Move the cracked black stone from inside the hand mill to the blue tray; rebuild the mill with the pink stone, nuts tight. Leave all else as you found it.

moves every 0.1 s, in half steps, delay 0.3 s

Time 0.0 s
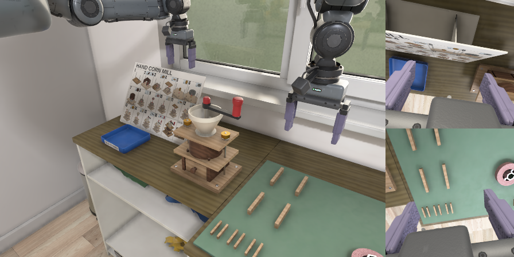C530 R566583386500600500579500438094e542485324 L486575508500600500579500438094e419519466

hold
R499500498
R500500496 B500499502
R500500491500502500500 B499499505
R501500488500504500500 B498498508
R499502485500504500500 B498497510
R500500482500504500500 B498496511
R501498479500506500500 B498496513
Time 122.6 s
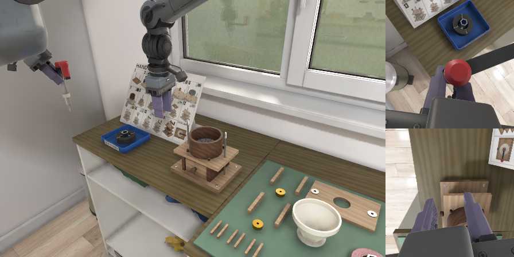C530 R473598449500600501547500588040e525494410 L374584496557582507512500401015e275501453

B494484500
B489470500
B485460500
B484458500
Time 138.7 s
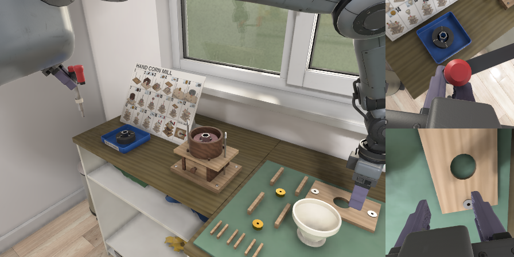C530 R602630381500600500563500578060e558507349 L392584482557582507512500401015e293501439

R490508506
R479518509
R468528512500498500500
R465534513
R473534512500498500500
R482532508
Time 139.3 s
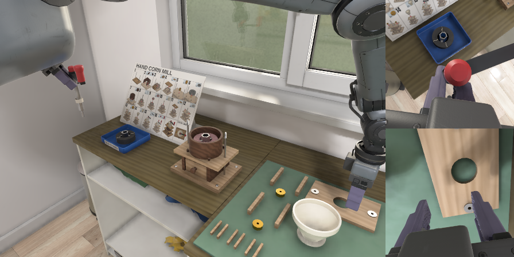C530 R600631382500600500563500578060e558508350 L392584482557582507512500401015e293501439

R493530505
R497530501
R500526500
R500522500
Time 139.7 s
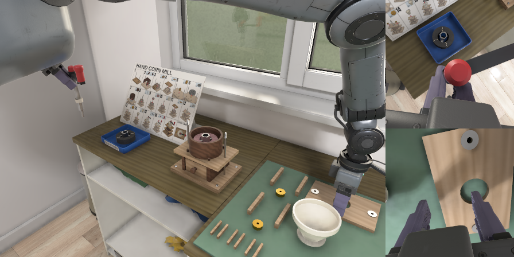C530 R595639384500600500562500579060e557511352 L392584482557582507512500401015e293501439

R500514500
hold
hold
hold
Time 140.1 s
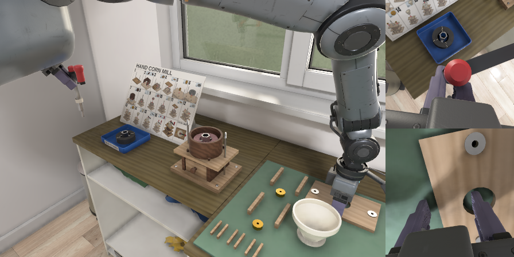C530 R594645384500600500562500579060e555516355 L392584482557582507512500401015e293501439

hold
R500500500500500500460
R500500500500500500460
R500500500500498500460
R499500502500498500460
R499500502500500500460
hold
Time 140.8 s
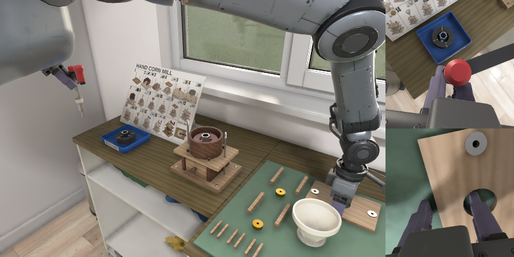C530 R594645384500600500562500579048e555516356 L392584482557582507512500401015e293501439

R500494500
R500486500
R502474501
R503462502
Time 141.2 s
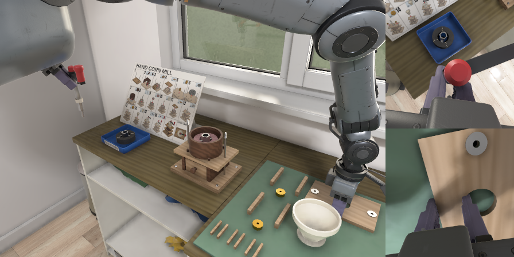C530 R594645384500600500562500579034e555516356 L392584482557582507512500401015e293501439

R501452503
R501444503
R500438500
R502438501
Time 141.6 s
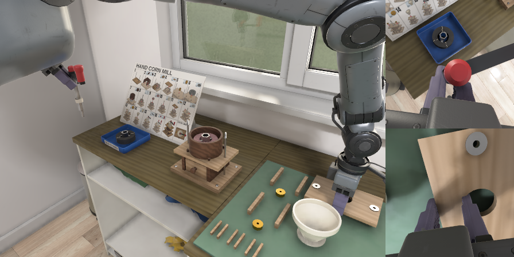C530 R594639384500600500562500579034e557512353 L392583482557582507512500401015e293501439

R499438502
R496438503
R490442506
R478448511
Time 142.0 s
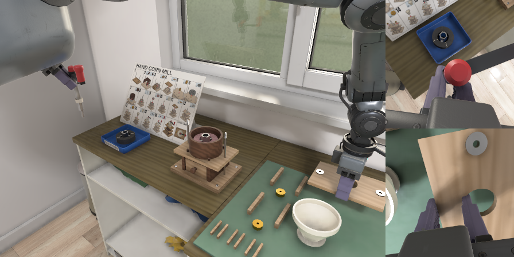C530 R594625384500600500562500579034e558504345 L392584482557582507512500401015e293501439

R467456518
R456468521
R449478526
R446482527
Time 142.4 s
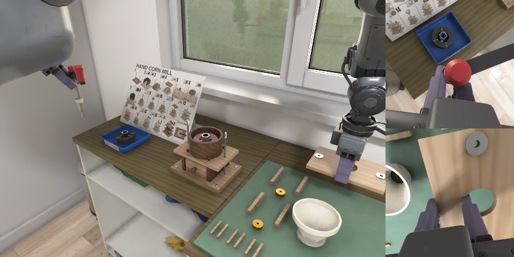C530 R591613386500600500562500579034e559499337 L392584482557582507512500401015e293501439

R446482527
R447484525
R448484528
R446482527
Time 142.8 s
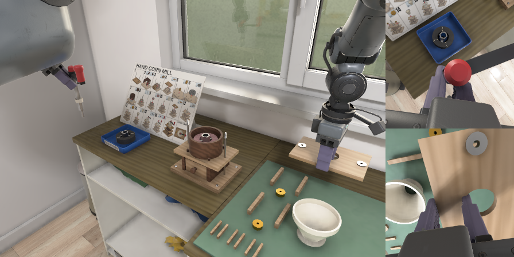C530 R580608391500600500562500579034e558497334 L392584482557582507512500401015e293501439

R448482528
R446482527e504494514
R446484527e504492518
R448484528
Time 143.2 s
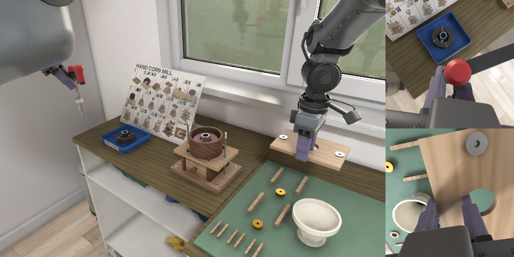C530 R568604397500600500562500579034e558497335 L392584482557582507512500401015e293501439

R447484525
R447486525
R446488527
R445490529
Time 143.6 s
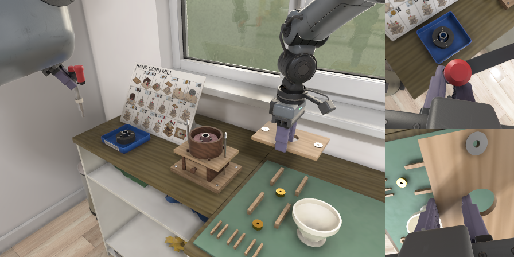C530 R556601403500600500562500579034e559496339 L392584482557582507512500401015e293501439

R446494527
R444498526
R444500526e499498543
R443500528e497500546
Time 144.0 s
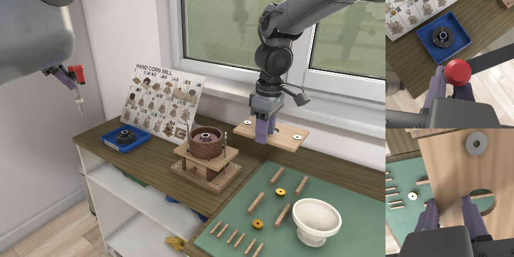C530 R544599409500600500562500579034e559496345 L392584482557582507512500401015e293501439

R445500529e495500550
R446502527
R446502527
R443502528
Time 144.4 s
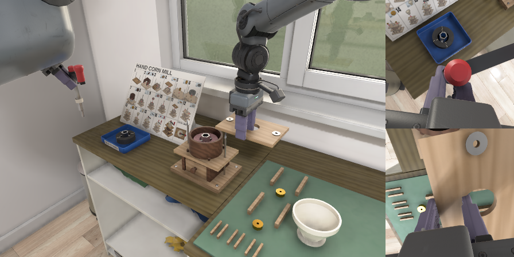C530 R532599415500600500562500579034e559496354 L392584482557582507512500401015e293501439

R443500528
R446502527
R446502527
R446502527
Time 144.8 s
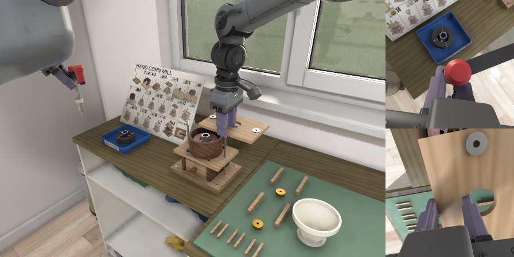C530 R519599421500600500562500579034e557497365 L392584482557582507512500401015e293501439

R450500525e482500549
R459500520
R468500516
R477500512
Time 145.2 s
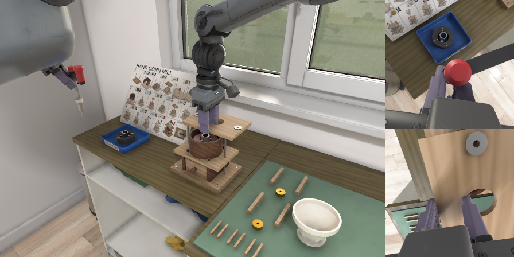C530 R507600426500600500562500579034e553499377 L392584482557582507512500401015e293501439

R487500507
hold
hold
hold
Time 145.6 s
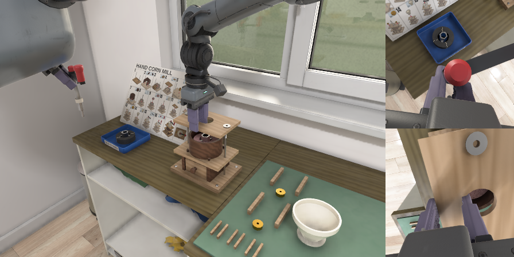C530 R501600430500600500562500579034e550500385 L392583482557582507512500401015e293501439

hold
R499506502
R498514503
R498522503
R499524502
R500522500
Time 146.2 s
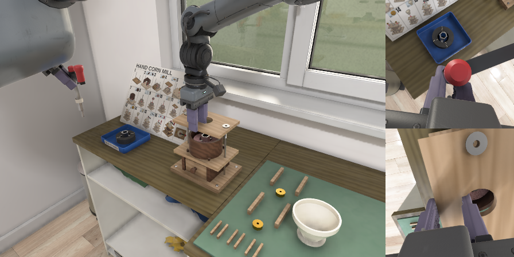C530 R501601430500600500562500579034e549500385 L392584482557582507512500401015e293501439

R502520501
R502516501
R499512502
hold
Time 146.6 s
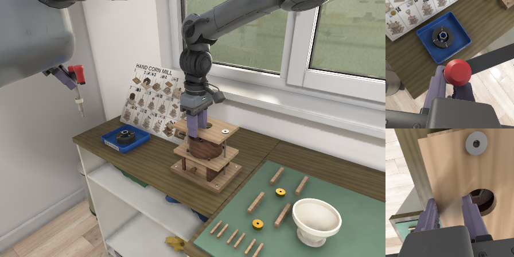C530 R500606430500600500561500579034e549503386 L392584482557582507512500401015e293501439

R500502500
hold
hold
R500502500
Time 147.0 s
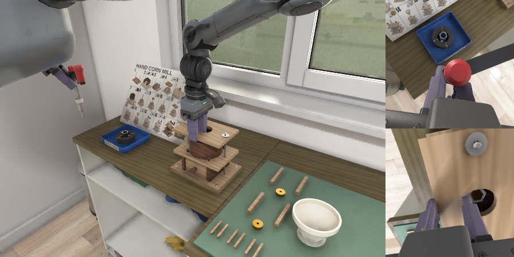C530 R500609430500600500562500579034e548505387 L392584482557582507512500401015e293501439

R500506500
R499510502
R501508503
hold
R500500500
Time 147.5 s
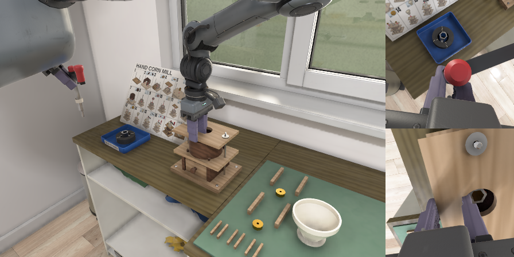C530 R500610430500600500561500579034e548505387 L392584482557582507512500401015e293501439

hold
hold
R499500502500500500522
hold
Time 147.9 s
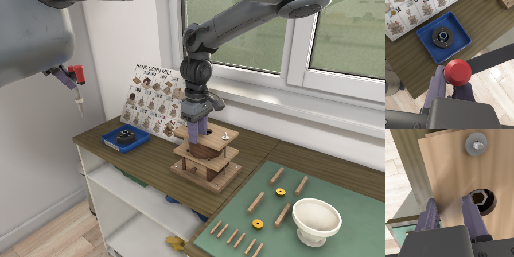C530 R500611430500600500561500579034e548506387 L392584482557582507512500401015e293501439

hold
hold
hold
hold
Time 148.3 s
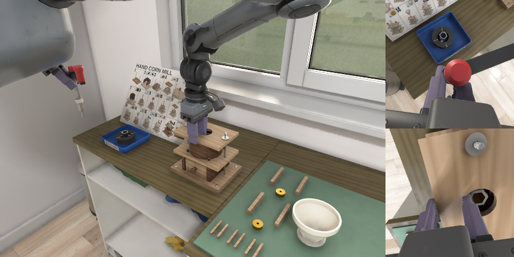C530 R500611430500600500562500579042e548506387 L392584482557582507512500401015e293501439

R502498501
R502484501
R501468498
R505454498e510468490
R515448494500498500482
